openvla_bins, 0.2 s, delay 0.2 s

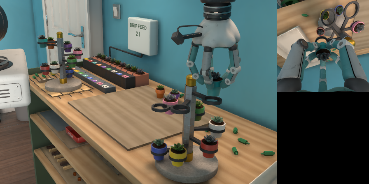R 184 -31 766, 6 91 42, 55 -38 74, 39, tips 0 -27 147, 26 -9 146, 17 22 146, -16 22 146, -26 -8 146. Camera 504, 0 -94 -33

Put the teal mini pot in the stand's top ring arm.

128 138 131 128 128 128 39 128 128 128 128 128 128 128 128 128 128 128 128 128 128 128
